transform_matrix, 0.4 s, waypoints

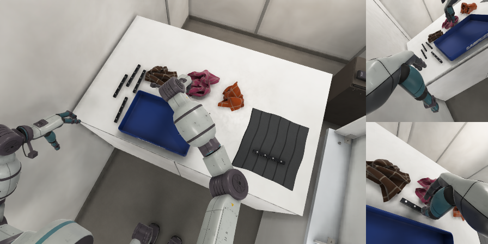R 865 194 887, -1 0 -100, 100 -3 -1, 24, tips 22 36 153, 29 80 154, 6 80 154. L 407 546 986, 0 0 -100, -100 0 0, 119, tips 21 13 152, 30 -130 154, 6 -130 154. Base. Camera 404 -83 1847, 30 20 -93, 45 -89 -4
right matrix: 0.032 0.999 -0.006 0.865 0.999 -0.032 0.004 0.194 0.003 -0.006 -1.000 0.887; gripper: 0.024; thumb: 0.022 0.036 0.153; index: 0.029 0.080 0.154; middle: 0.006 0.080 0.154
left matrix: 0.000 -1.000 -0.001 0.407 -1.000 0.000 0.000 0.546 0.000 0.001 -1.000 0.986; gripper: 0.119; thumb: 0.021 0.013 0.152; index: 0.030 -0.130 0.154; middle: 0.006 -0.130 0.154
base: 0.000 0.000 0.000

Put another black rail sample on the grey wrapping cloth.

right matrix: 0.040 0.999 0.002 0.866 0.999 -0.040 0.009 0.196 0.009 0.001 -1.000 0.823; gripper: 0.025; middle: 0.006 0.081 0.154
left matrix: 0.000 -1.000 0.000 0.407 -1.000 0.000 -0.001 0.545 0.001 0.000 -1.000 0.987
